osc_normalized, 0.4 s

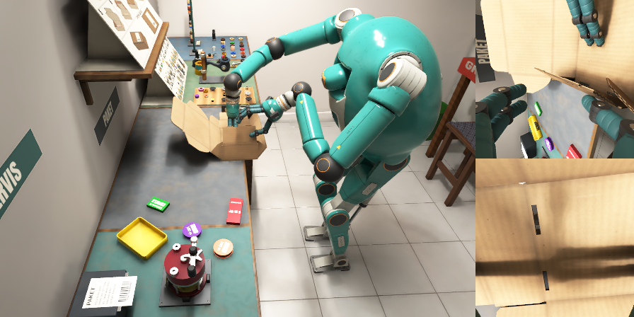R 526 -106 -3, 1 1 -100, 0 100 1, 126, tips 0 -102 125, 12 102 128, -12 102 128. L 476 72 140, 81 5 -58, -58 -1 -82, 69, tips 0 43 146, 12 -43 147, -12 -43 147. Base. Camera 550 1109 838, -3 -77 -63, -100 4 0

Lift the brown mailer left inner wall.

[0.000, 0.000, 0.000, 0.000, 0.000, 0.000, -1.00, 0.000, 0.000, 0.000, 0.000, 0.000, 0.000, 0.000, 0.000, 0.000, -0.015, 0.271, -0.011, 0.000, 0.000, 0.000, -0.11, 0.000, 0.006, -0.006, 0.000, 0.000, 0.000, 0.000, 0.000, 0.000, 0.000, 0.000, 0.000]
